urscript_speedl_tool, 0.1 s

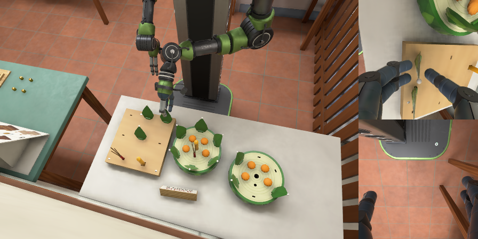R -210 971 822, 0 100 1, -16 1 -99, 126, tips 0 -75 146, 12 74 147, -12 74 147. L -128 819 429, -10 92 -38, -23 -40 -89, 19, tips 0 19 145, 12 -17 147, -12 -18 146. Base. Camera 1713, -8 90 43, 100 9 0

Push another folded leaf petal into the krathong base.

speedl(in_tool([0.000, 0.000, 0.000, 0.00, 0.00, 0.00]), a=5) # right
rq_move(0) # right
set_thumb([0.000, 0.000, 0.000]) # right
set_index([0.000, 0.000, 0.000]) # right
set_middle([0.000, 0.000, 0.000]) # right
speedl(in_tool([-0.003, 0.005, 0.063, 0.00, 0.00, 0.00]), a=5) # left
rq_move(233) # left
set_thumb([0.000, -0.018, 0.000]) # left
set_index([0.000, 0.017, 0.000]) # left
set_middle([0.000, 0.014, 0.000]) # left
set_base([0.000, 0.000, 0.00])
